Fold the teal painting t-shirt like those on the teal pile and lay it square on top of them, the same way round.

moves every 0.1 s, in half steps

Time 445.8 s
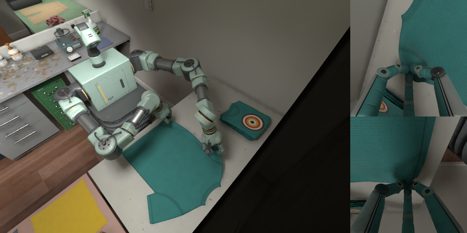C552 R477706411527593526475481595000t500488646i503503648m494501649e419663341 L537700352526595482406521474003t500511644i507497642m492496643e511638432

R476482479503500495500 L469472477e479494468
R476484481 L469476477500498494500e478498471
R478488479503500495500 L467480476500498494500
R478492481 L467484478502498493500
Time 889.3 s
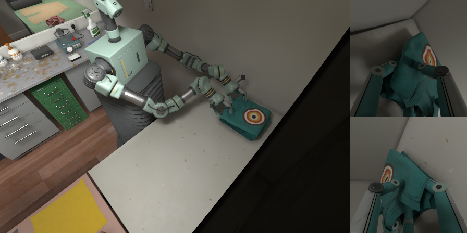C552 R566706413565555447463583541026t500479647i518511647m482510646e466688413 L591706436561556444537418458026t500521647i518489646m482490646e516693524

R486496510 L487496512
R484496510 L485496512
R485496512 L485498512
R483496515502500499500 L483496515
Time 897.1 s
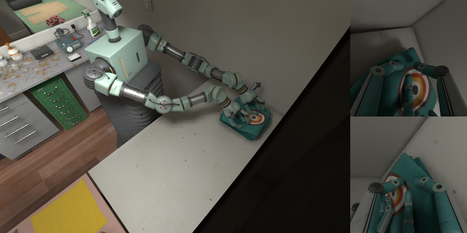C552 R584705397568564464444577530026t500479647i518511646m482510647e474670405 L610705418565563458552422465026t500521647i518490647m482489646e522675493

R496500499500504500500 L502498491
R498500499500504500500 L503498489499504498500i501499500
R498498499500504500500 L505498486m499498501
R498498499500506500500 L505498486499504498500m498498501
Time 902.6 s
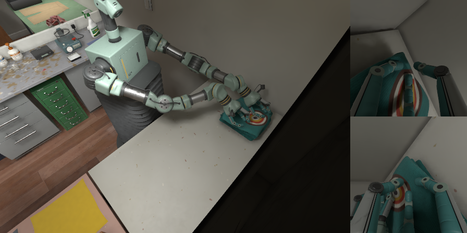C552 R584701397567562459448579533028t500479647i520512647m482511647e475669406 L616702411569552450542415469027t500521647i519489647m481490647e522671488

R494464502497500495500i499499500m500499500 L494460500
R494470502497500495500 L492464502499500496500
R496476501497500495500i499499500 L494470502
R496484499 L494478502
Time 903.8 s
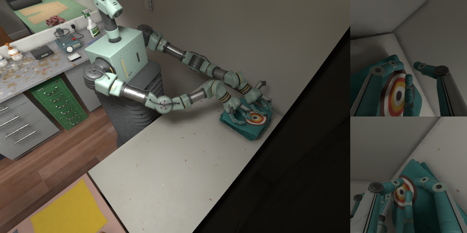C552 R584696397569559458450581531026t500479647i519511647m481510647e474669405 L616695411570550449540414469026t500521647i518490647m481490647e523670489

hold
hold
R494496500t500499500m500501500 L492496502t500501500i501500500m500499500
R491496498t500497500i502501500m498502500 L492494502t500503500i503498500m498498500
R487494497499500498500t500497500 L489492505
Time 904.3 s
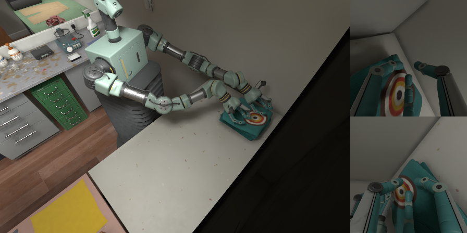C552 R583696397569559458450581531029t500477647i519511647m481511647e474670405 L615695411570550449540414469029t500523647i520489647m481489647e523671490

R484492496499500496500t500497500i503502500m497501500 L487490505498498499500t500504500i503498500m496498500
R480492495497498497500t500495500i504503500m496502500 L485490506t500504500i504498500m496498500
R478490495497498495500t500497500i503502500 L483488507t500504500m496498500e492516502
R476490496497498495500t500493500i506504500m494504500 L482488509499498498500t500506500i506497500m494497500e495516503
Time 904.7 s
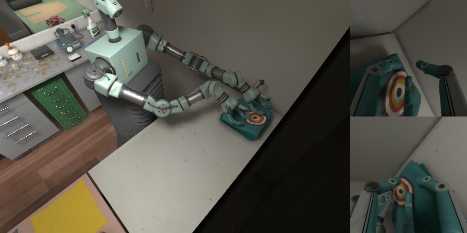C552 R581695396571556458452583529038t500473647i523514647m477513647e472673402 L614694412571550449540413471039t500527647i523487647m477486647e523673492

R476488494497498495500t500497500i503501500m497502500 L480488511499498498500t500504500i503498500m497498500
R474488495497498495500t500492500i508504500m492504500 L480486509t500508500i507496500m493496500
R473488493497498495500t500498500i503501500m497501500 L482486511499498498500t500503500i503498500m497498500
R474488495497498495500t500491500i508505500m492504500 L484486508499498498500t500508500i508495500m492496500
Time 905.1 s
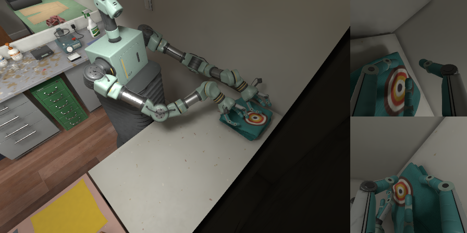C552 R577693396573553457454585527051t500467647i529517647m471516647e469677398 L611692414572549450539413471052t500534647i529483647m471483647e522677494

R476488494497498495500t500498500i502502500m498502500 L484488508497498497500t500503500i503498500m497498500
R478490495498498494500t500492499i507504499m493504499 L483490507t500507500i507496500m493496500
R482490496t500498499i502501499m498502499 L485492506t500503500i503498500m497498500
R487494497499500496500t500494500i505503500m495503500 L489490505t500505500i504497500m496497500
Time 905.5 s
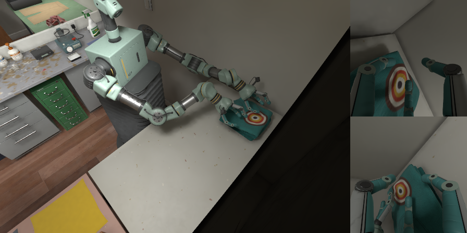C552 R574692395575551458456586526063t500460646i534520646m466520647e466680395 L609691415573547450539412473065t500540647i535480647m465480647e521679497

R491494498t500497500m497502500 L493494504500498500500
R494496500 Li502499500m498499500
Rt500499500
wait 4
L498496501
hold
hold
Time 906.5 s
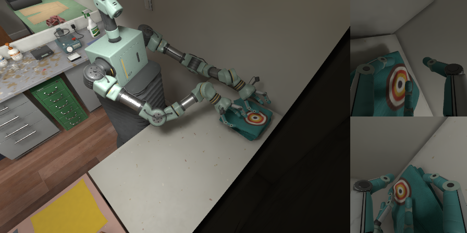C552 R573692394575550457457587525070t500457646i537522647m463522647e465681394 L609691415573547451539412473070t500543647i537479647m463479647e521679497

hold
hold
B494500499
B484500498
B471500497
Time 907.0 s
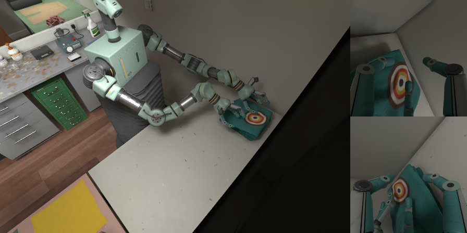C552 R571693395575550457457586526070t500457646i537522647m463522647e463681395 L606692416573548450539412473070t500543647i537479647m463479647e519679498

B460500496
B450500495
B442501493
B435501493
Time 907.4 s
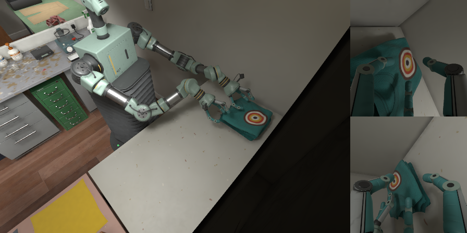C552 R550692403575550456458587526070t500457646i537522647m463522647e446681404 L586691423572547449538412472070t500543647i537479647m463479647e503680506

B430501492
B428500492
B429500492
B431500493
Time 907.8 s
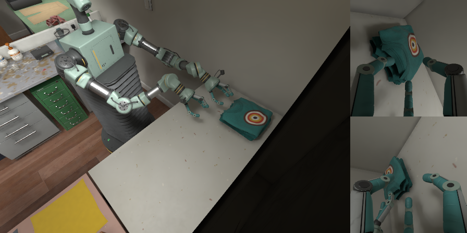C552 R524691415574550454458587527070t500457646i537522647m463522647e420681417 L560691434571547448538412472070t500543647i537479647m463479647e479680517

B435501493
B441501493
B449501494
B459500496
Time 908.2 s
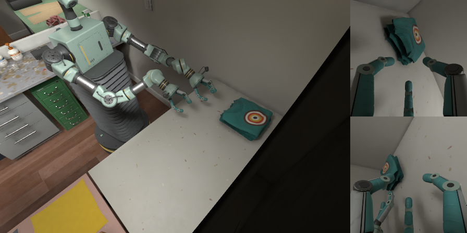C552 R503691424573550453459587528070t500457646i537522647m463522647e398680429 L540691443570547446537412471070t500543647i537479647m463479647e459679528

B470500497
B483500498
hold
hold
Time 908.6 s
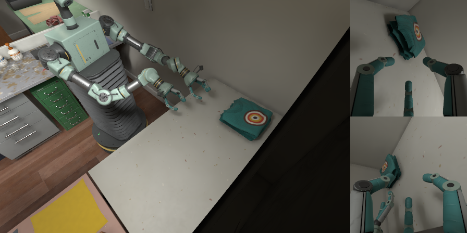C552 R497692426573550452459587528070t500457646i537522647m463522647e390680433 L534691445570547446537412471070t500543647i537479647m463479647e452679531

hold
hold
hold
hold
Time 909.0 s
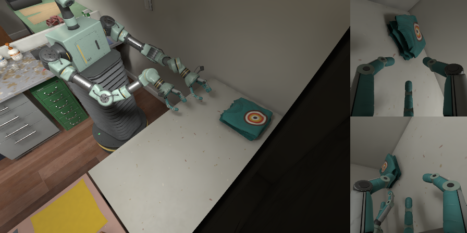C552 R498692426573550452459587528070t500457646i537522647m463522647e390681433 L534691445570547446537412471070t500543647i537479647m463479647e452679532

hold
hold
hold
hold
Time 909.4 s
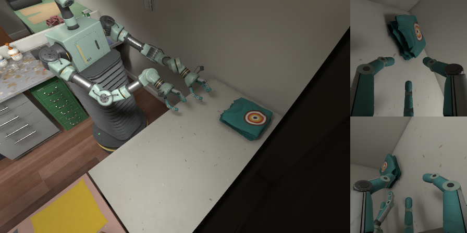C552 R498692426572550452459587528070t500457646i537522647m463522647e390681433 L535691445570547446537412471070t500543647i537479647m463479647e452679532

hold
hold
hold
hold
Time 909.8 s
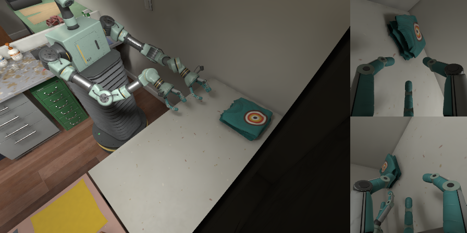C552 R498692426573550452459587528070t500457646i537522647m463522647e390681433 L534691445570547446537412471070t500543647i537479647m463479647e452679532

hold
hold
hold
hold
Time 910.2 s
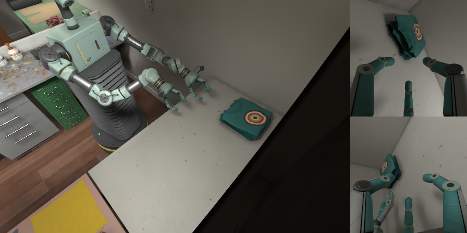C552 R498692426572550452459587528070t500457646i537522647m463522647e390681433 L534691445570547446537412471070t500543647i537479647m463479647e452679532

done
